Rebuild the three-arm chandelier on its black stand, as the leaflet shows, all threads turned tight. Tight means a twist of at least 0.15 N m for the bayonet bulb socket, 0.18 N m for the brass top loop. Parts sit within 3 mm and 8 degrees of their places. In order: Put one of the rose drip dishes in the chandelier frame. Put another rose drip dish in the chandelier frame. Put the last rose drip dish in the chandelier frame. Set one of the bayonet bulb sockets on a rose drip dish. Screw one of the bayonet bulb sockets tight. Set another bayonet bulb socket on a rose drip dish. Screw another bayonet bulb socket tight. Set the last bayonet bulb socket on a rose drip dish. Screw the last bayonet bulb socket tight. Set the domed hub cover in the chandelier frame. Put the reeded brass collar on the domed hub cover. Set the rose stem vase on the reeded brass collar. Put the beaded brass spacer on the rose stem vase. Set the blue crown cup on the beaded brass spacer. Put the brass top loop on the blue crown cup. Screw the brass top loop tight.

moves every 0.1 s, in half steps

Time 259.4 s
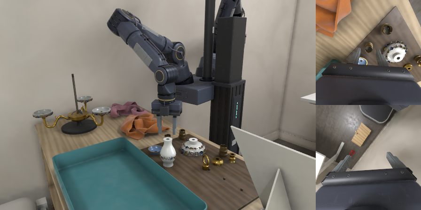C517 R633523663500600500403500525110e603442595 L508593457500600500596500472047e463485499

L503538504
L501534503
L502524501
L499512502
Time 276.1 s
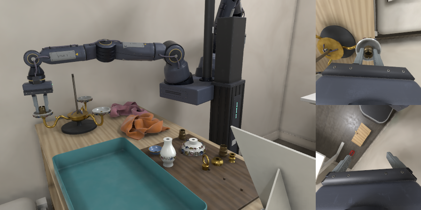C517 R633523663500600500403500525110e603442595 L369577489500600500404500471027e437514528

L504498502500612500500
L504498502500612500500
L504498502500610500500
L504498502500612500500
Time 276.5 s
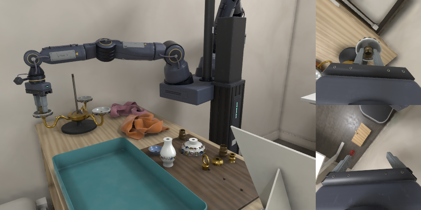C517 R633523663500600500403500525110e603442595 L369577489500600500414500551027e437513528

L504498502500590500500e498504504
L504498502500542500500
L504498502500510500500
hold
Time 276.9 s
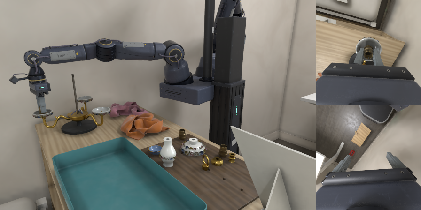C517 R633523663500600500403500525110e603442595 L369577489500600500433500574027e437514529

hold
L504498502500500500514
hold
hold
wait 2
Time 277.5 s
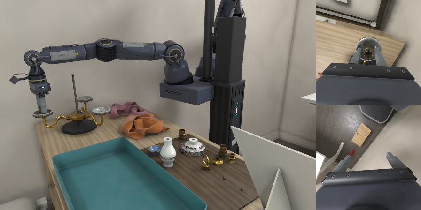C517 R633523663500600500403500525110e603442595 L369577489500600500433500575041e437513529

hold
L503498499500474500500
L503498499500428500500
L502498501500398500500
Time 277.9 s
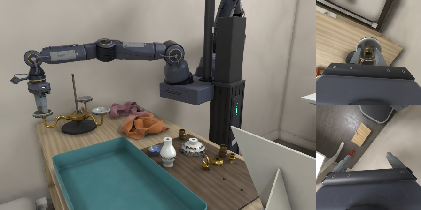C517 R633523663500600500403500525110e603442595 L369577489500600500417500556041e437514529

L502498501500388500500
L502498501500388500500
L502498501500386500500
L502498501500386500500
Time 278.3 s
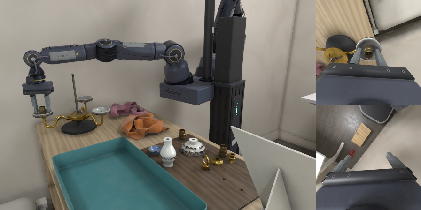C517 R633523663500600500403500525110e603442595 L369577489500600500403500477041e437514528

L503498499499384502500e496504507
L503498499499384502500
L504496502500386500500
L502496501502386501500
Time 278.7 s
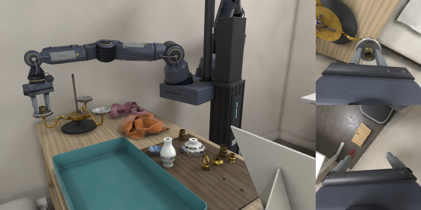C517 R633523663500600500403500525110e603443595 L369577489500600499453500412041e437514529

L502498501500386500500
L502498501500388500500
L502498501500386500500
L502496501500386500500
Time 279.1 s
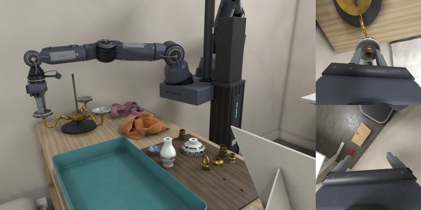C517 R633523663500600500403500525110e603443595 L369577489500600500536500407041e437514528

L504498502500386500500e499506506
L504498502499386502500
L502498501499386502500
L502498501502386501500
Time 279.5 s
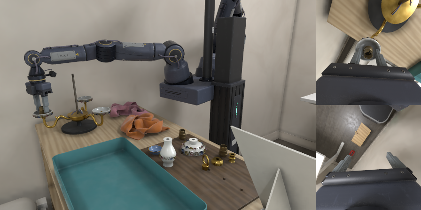C517 R633523663500600500403500525110e603442595 L369577489500600499594500465041e436515530

L503498499502386501500
L502498501500388500500
L502496501500386500500
L502498501499412502500
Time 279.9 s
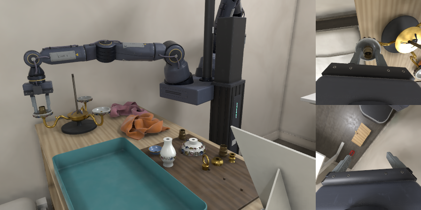C517 R633523663500600500403500525110e603443595 L369577489500600500588500547041e437515529

L503498499499456502500
hold
hold
hold
L502498501500502500460
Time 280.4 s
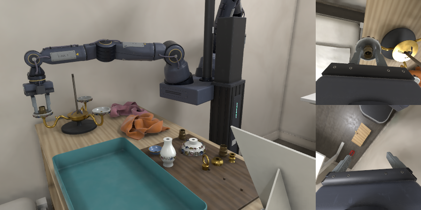C517 R633523663500600500403500525110e603443595 L369577489500600500577500563041e436514530

hold
L502498501500500500500
hold
hold
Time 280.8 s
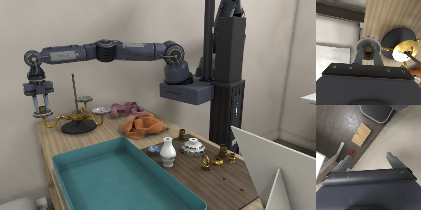C517 R633523663500600500403500525110e603443595 L369577489500600500578500563028e437514529

hold
L502496501500526500500
L502498501500570500500
L502498501500602500500e502504501
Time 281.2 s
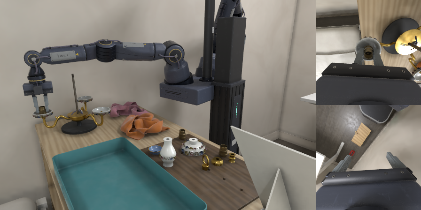C517 R633523663500600500403500525110e603442595 L369577489500600500594500534028e437514529

L504496502500612500500
L504496502500614500500
L504498502500616500500
L504498502498612499500
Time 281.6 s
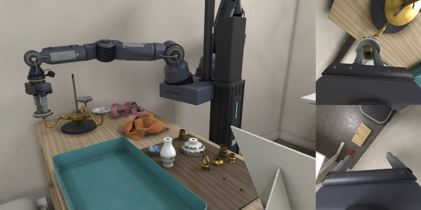C517 R633523663500600500403500525110e603442595 L369577489499600500588500452027e437514529

L504498502498614499500
L504498502501614498500e502508496
Re498500499 L504498502501614498500
L504498502498612499500
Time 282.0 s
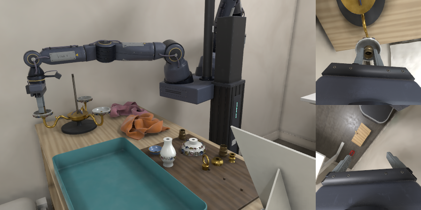C517 R633523663500600500403500525110e604441595 L369577489500600500522500402027e437515529

L504498502498614499500
L504498502498614499500
L504498500500616500500
L504498500500612500500
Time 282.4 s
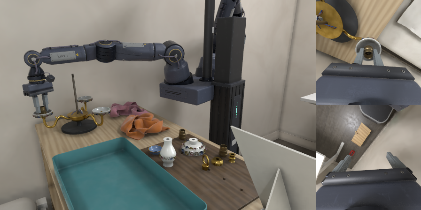C517 R633523663500600500403500525110e603442595 L369577489500600500441500419027e436515529

L504498500500612500500
L504498500500614500500
L504498500498614499500
L504498500498612499500
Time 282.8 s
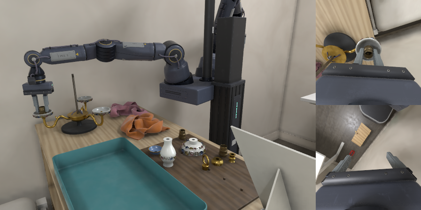C517 R633523663500600500403500525110e603442595 L369577489500600500401500490027e437514529

L503498499500612500500
L503498499500616500500
L503498499500614500500
L503498499500588500500
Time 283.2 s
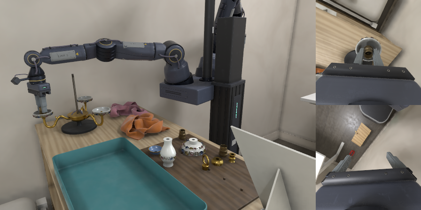C517 R633523663500600500403500525110e603442595 L369577489500600500425500566027e437513528

L502498501500544500500
hold
hold
L502498501500500500514
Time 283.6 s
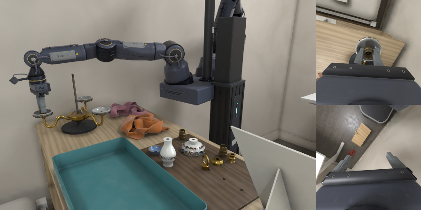C517 R633523663500600500403500525110e603442595 L369577489500600500433500575027e437513528

hold
hold
hold
L502498501500492500500
